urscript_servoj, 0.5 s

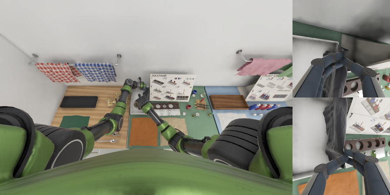R joints -40 1 94 5 -72 119, 455 14 115, 32 -36 -88, 0 -93 38, 0, tips 0 8 139, 12 16 145, -12 17 145. L joints -8 18 65 65 -65 74, 636 6 118, 33 -35 -88, 0 -93 37, 0, tips 0 6 141, 12 -3 144, -12 -2 144. Torso joints 773. Base. Head 0 63. Camera 97 1 959, 46 0 -89, 0 -100 0
servoj([-0.6927, 0.0221, 1.6489, 0.0926, -1.2610, 2.0839]) # right
rq_move(255) # right
set_thumb([0.000, 0.008, 0.139]) # right
set_index([0.012, 0.016, 0.145]) # right
set_middle([-0.012, 0.017, 0.145]) # right
servoj([-0.1474, 0.3141, 1.1284, 1.1299, -1.1315, 1.2954]) # left
rq_move(255) # left
set_thumb([0.000, 0.006, 0.141]) # left
set_index([0.012, -0.003, 0.144]) # left
set_middle([-0.012, -0.002, 0.144]) # left
set_torso([0.773])
set_base([0.000, 0.000, 0.0000])
set_head([0.0019, 1.0935])

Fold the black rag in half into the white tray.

servoj([-0.7424, 0.0683, 1.5496, 0.0751, -1.2027, 2.1302]) # right
set_thumb([0.000, 0.024, 0.128]) # right
set_index([0.012, -0.002, 0.138]) # right
set_middle([-0.012, -0.001, 0.138]) # right
servoj([-0.0942, 0.3178, 1.0773, 1.1522, -1.1579, 1.2228]) # left
set_thumb([0.000, -0.011, 0.131]) # left
set_index([0.012, 0.013, 0.135]) # left
set_middle([-0.012, 0.012, 0.136]) # left
set_base([0.000, 0.000, 0.0001])
